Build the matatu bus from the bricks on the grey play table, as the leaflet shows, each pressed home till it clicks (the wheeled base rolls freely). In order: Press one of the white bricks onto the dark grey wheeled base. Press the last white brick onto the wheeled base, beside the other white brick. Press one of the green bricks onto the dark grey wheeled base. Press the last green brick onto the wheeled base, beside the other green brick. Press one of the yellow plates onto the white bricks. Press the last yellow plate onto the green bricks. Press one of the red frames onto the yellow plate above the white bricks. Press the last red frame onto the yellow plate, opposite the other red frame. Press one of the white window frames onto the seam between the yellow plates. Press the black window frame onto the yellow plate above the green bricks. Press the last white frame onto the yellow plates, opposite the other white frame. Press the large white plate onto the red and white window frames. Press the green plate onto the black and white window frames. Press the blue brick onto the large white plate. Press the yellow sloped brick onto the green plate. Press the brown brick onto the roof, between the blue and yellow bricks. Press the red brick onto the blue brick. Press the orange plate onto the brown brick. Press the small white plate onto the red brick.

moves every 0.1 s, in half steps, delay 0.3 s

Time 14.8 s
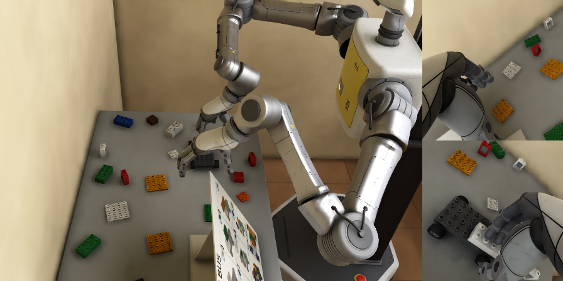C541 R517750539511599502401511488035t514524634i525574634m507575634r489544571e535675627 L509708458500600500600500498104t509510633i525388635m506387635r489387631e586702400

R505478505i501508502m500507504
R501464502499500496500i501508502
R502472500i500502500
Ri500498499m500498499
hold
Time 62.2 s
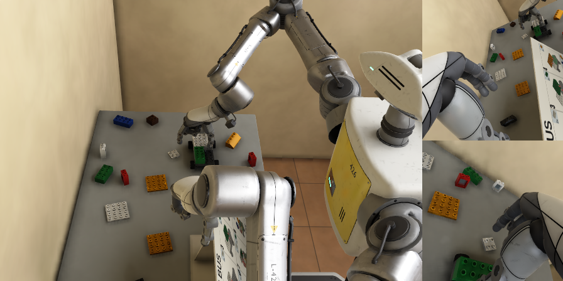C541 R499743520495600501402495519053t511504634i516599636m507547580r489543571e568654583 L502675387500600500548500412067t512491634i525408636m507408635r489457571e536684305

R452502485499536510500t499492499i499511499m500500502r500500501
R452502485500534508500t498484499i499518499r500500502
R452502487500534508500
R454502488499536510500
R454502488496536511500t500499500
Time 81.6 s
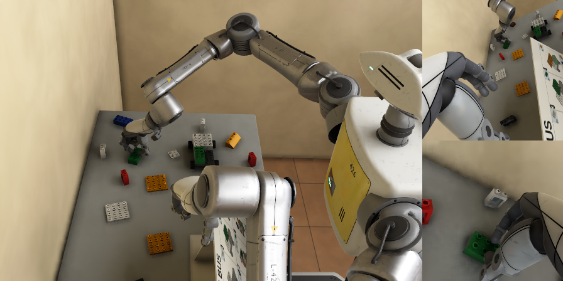C541 R452762526500600500405500530006t517535622i518566623m507547578r489544569e536671569 L502675387500600500548500412067t512491634i525408636m507408635r489457571e536684305

R504476499t500507498i501493497m500500497r500500497
R519460500500498500500t500507498m500500497r500501497
R536452498500494500500t500507498m500500497r500501497
R562452496500488500500t500508498i501492497m500500497r500501497
R583460494500486500500t500508498m500501497r500501498
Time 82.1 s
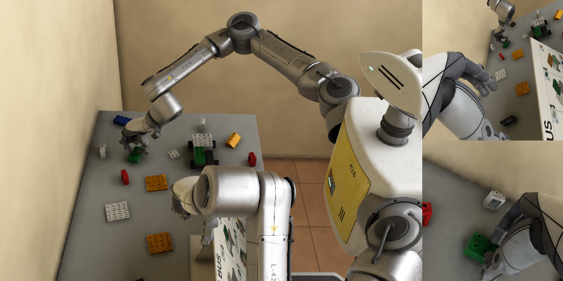C541 R452760526499600500405500530005t517535622i518566624m507547573r489544565e537670570 L502675387500600500548500412067t512491634i525408636m507408635r489457571e536684305

R596466494500484500500
R602470494501482498500t501508497r500502499
R605476492499480498500
R607484493499480498500e572470524
R609492493499482498500e571472520
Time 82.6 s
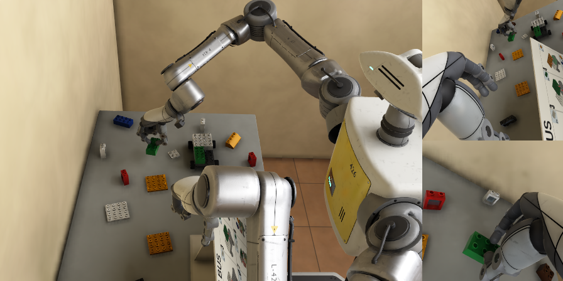C541 R467750526499600500402499522005t517535622i518566624m507547569r489545561e551661578 L502675387500600500548500412067t512491634i525408636m507408635r489457571e537684305

R607498493499482498500
R600502493498484499500
R590506494500486500500
R564506495501488498500
R539506495
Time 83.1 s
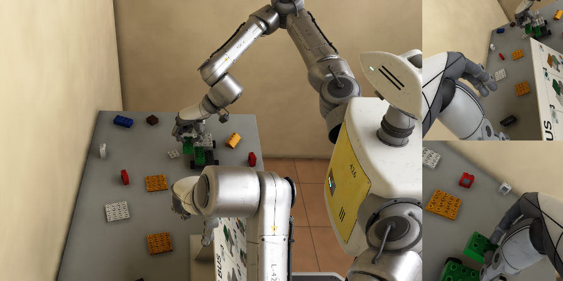C541 R495745524499600499400499505005t517535622i518566624m507548568r489547560e572654584 L502675387500600500548500412067t512491634i525408636m507408635r489457571e536684305

R518504497499496498500t500507498m500501499
hold
hold
hold
R506500500501500504500
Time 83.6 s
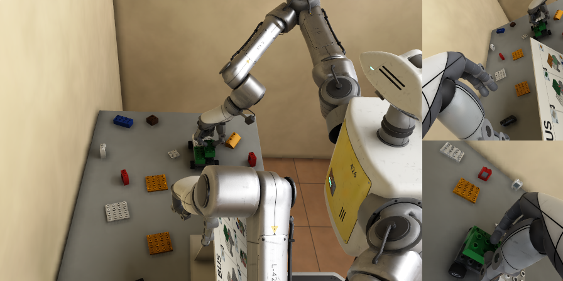C541 R513747523499600499400499495005t517535622i518566624m507548568r489547560e582651586 L502675387500600500548500412067t512491634i525408636m507408635r489457571e536684305

R508502500500498508500
R506504500
R502508499499500504500
R500516500
R502522501
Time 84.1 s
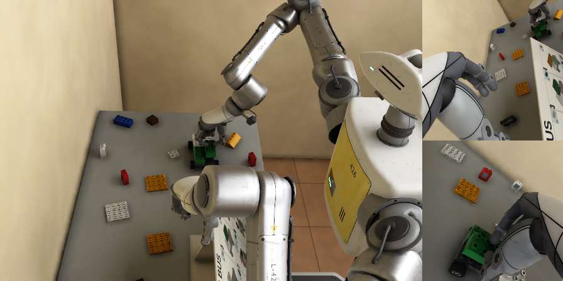C541 R513747523497600499400497493006t517535622i518566624m507549567r489547560e583651586 L502675387500600500548500412067t512491634i525408636m507408635r489457571e536684305

R502518501
R501512498
hold
R502500499
hold
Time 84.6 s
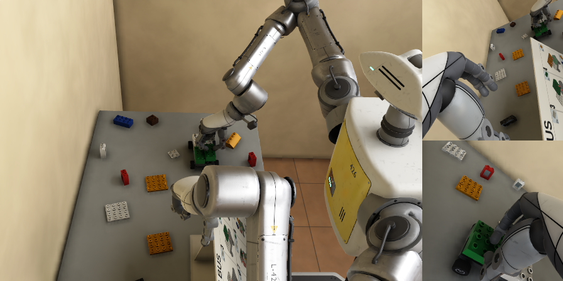C541 R513752523495600498400495493006t517535622i518566624m507549567r489547560e581653586 L502675387500600500548500412067t512491634i525408636m507408635r489457571e536684305

hold
R500500500501500498500
R500500500501500496500
hold
R502500499
R501500498
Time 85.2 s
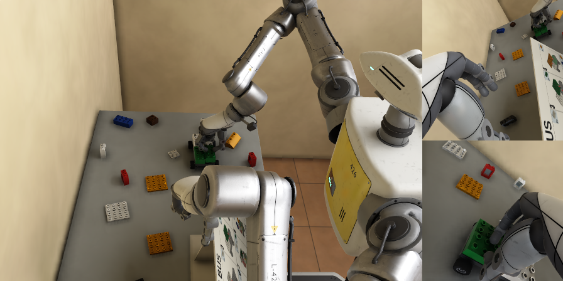C541 R513753523496600499400496493006t517535622i518566624m507549567r489547560e580654586 L502675387500600500548500412067t512491634i525408636m507408635r489457571e536684305

R498500499
R500500500
R502500499
R502506499t500507498i501492496
R502512499
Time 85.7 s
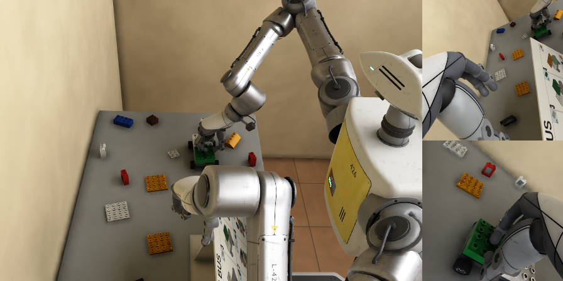C541 R513753523497600499400497493006t517535622i518565624m507549567r489547560e579654586 L502675387500600500548500412067t512491634i525408636m507408635r489457571e536684305

R504516501
R504520501
R502522501
R501516502
R503506505
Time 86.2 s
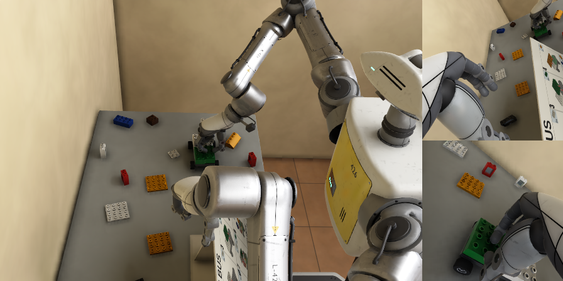C541 R513754523497600499400497493006t517535622i518566623m507549567r489547560e578654586 L503675387500600500548500412067t512491634i525408636m507408635r489457571e536684305

R503498503
R502498501
R502498501t500508498i501493497
hold
Rt500506498
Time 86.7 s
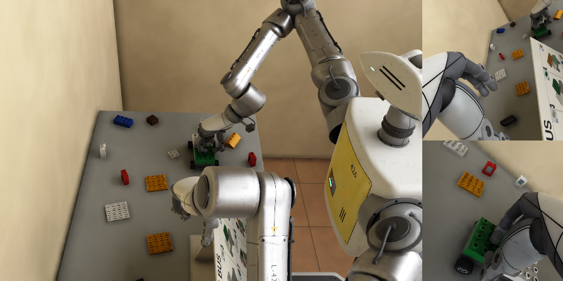C541 R513754523497600499400497493006t517535622i518566623m507549567r489547560e578655586 L502676387500600500548500412067t512491634i525408636m507408635r489457571e536684305

Rt500504499i501496499m500500501
Rt500503499i500497499m500499502r500499502
Rt500503499m500499503
Rt500502499i500498499m500500501r500499501
Rt500500499i500500499m500501498r500501499
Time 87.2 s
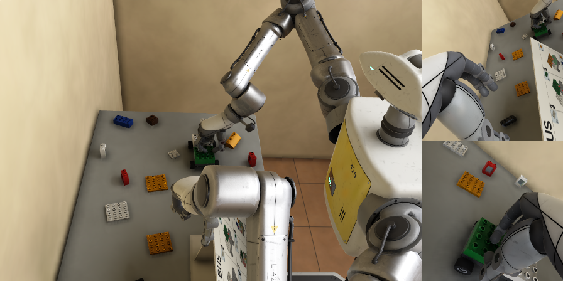C541 R513754523497600499400497493006t517535622i518566623m507549568r489547560e579655586 L502675387500600500548500412067t512491634i525408636m507408635r489457571e536684305

Rt500499500i500501500r500501498
hold
R502498499t500498500i500502500
hold
Rt499495500i499506500m500500501r500500501
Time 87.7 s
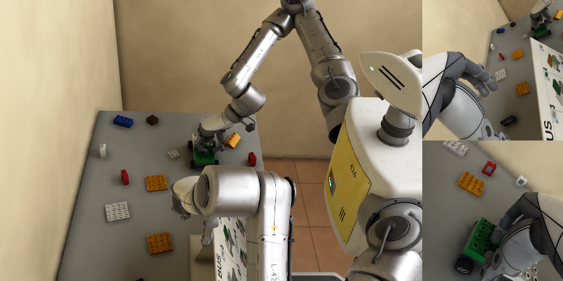C541 R513754523497600499400497493007t517535622i518566623m507549568r489547560e579655586 L502675387500600500548500412067t512491634i525408636m507408635r489457571e536684305

Ri499505500m500499506r500498505
hold
Rm500500506r500499506
R502494501i500501501m500500506r500499506
R504484501501500496500m500500506r500499505
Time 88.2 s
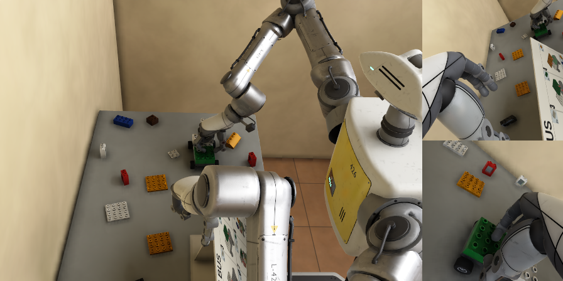C541 R513754523497600499400497493014t516530622i518572623m507548571r489546563e579655586 L502675387500600500548500412067t512491634i525408636m507408635r489457571e536684305

R507482504503500490500m500499505r500499504
R512488508503500482500r500499502
R515492511503500478500
R514494508502500480500
R511504505500500485500
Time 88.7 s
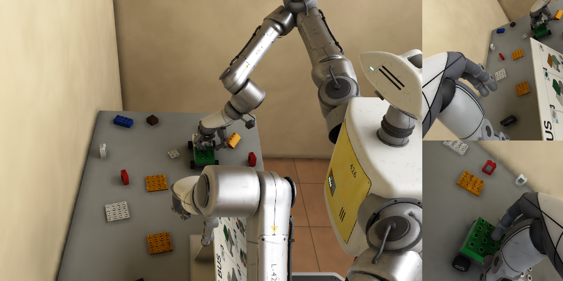C541 R514752524502600500400502493015t516529622i518573624m507547580r489544571e580653586 L502675387500600500548500412067t512491634i525408636m507408635r489457571e536684305

R505518504
R504526501501500498500
R504530501
R506532502
R510528503
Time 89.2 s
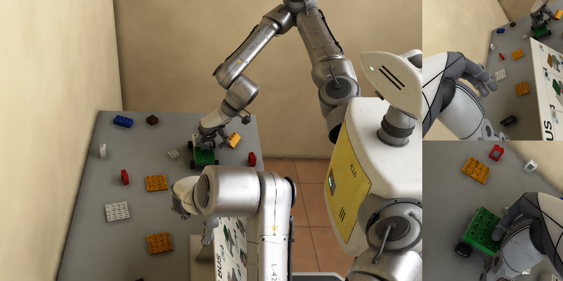C541 R516753526515599501401515493014t516529622i518571622m507547580r489543571e580653586 L502675387500600500548500412067t512491634i525408636m507408635r489457571e536684305

R511514504i498506506
R511492504i498507507
R508472502i498506507
R504456501i499505504
R502458499i500499500
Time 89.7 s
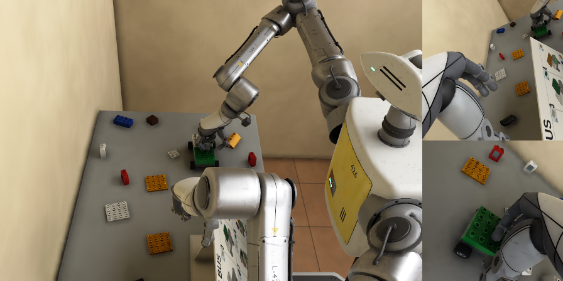C541 R516753525513599501401513493013t516529622i518570621m507547580r489543571e579654586 L502676387500600500548500412067t512491634i525408636m507408635r489457571e536684305

R503478497i501497497
hold
hold
hold
hold
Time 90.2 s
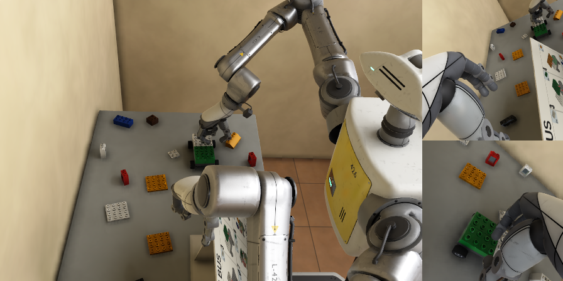C541 R517746526515599502401515493015t516529622i517573624m507547580r489543571e584651586 L503675387500600500548500412067t512491634i525408636m507408635r489457571e536684305

R490498491500504500500t500498500i500502500
R473498479502512501500t499494500i499505500
R450500464503522503500t499491500i499508500e410514485
R431500452505528506500t498489502i499510502
R419498444505532506500t498489506i499511506
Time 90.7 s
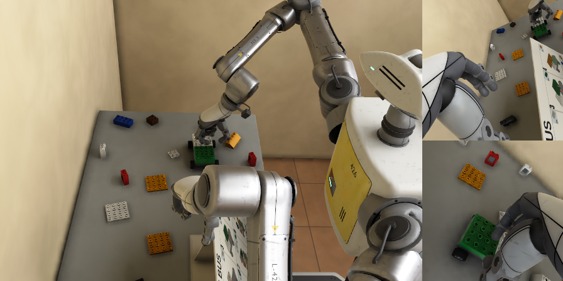C541 R515746525515599501401515496016t516528622i518574624m507547580r489543571e582651586 L503675387500600500548500412067t512491634i525408636m507408635r489457571e536684305

R418500441505536506500t497489508i499510508
R416500441505536506500t498492507i500507507
R416500439505536506500i500504504
R416502439505536506500
R418506439505536506500t500498500e395526414
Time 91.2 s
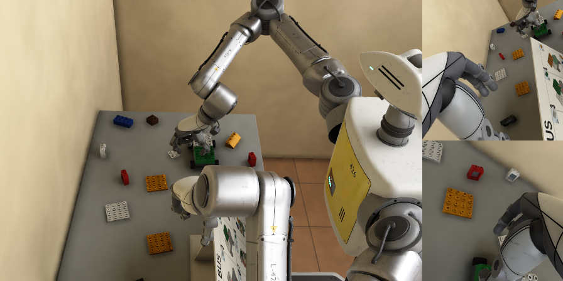C541 R495747511512599500404512525040t513512629i516590631m507547580r489543571e553657578 L502675387500600499548499412067t512491634i525408636m507408635r489457571e536684305

R425510437505536506500t500499500
R434510434505536506500
R460510425505536506500t500501500
R486512414502536507500
R508512406502536507500
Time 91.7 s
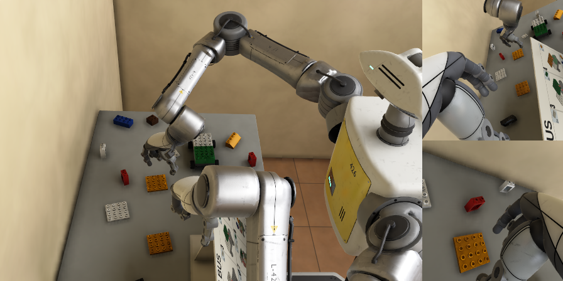C541 R473748495509600500417507556045t512509632i516592633m507547580r489543571e525665558 L502675387500600499548500412067t512491634i525408636m507408635r489457571e537684305

R522512400503536505500
R527512399501536504500e453522385
R527512399501536504500e461498375
R526510401501536504500e469478369
R525510403501536504500e479476370
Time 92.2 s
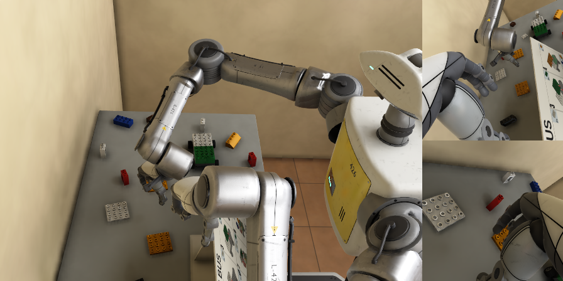C541 R472752470505600500441502581044t512510632i516592633m507547580r489543571e507673531 L502675387500600499548500412067t512491634i525408636m507408635r489457571e537684305

R522516415499530504500e488494388
R519522432499524502500e496502409
R512522460499516502500e500506439
R506518481498508501500e501502469
R503508497498502499500
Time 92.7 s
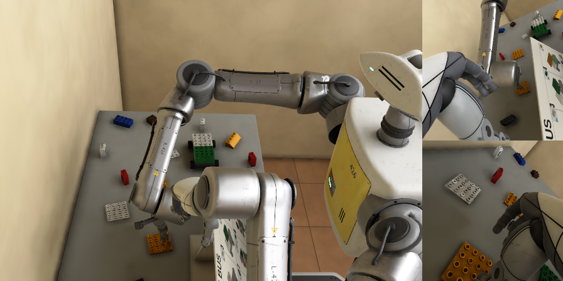C541 R477755446501600501467500594044t512510632i516592633m507547580r489543571e500670498 L502675386500600500548500412067t512491634i525408636m507408635r489457571e536684305

R504502501
hold
hold
hold
hold
R501498504
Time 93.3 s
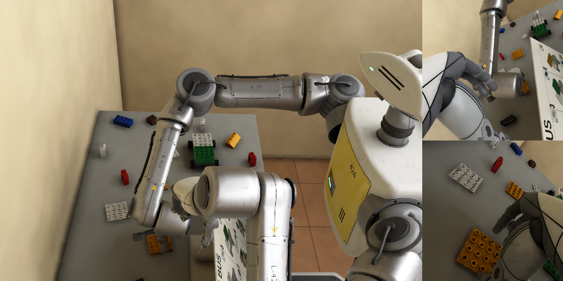C541 R479760440500600500474500597044t512510632i516592633m507547580r489543571e500671489 L502675387500600500548500412067t512491634i525408636m507408635r489457571e536684305

hold
hold
R501500502
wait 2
R501510502
R501522504499502502500
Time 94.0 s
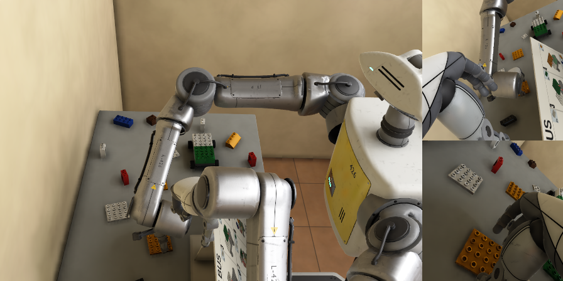C541 R478760440500600500474500597044t512510632i516592633m507547580r489543571e500671489 L502675387500600500548500412067t512491634i525408636m507408635r489457571e536684305

R501524502
R501518502
R501510502
R501504502
hold
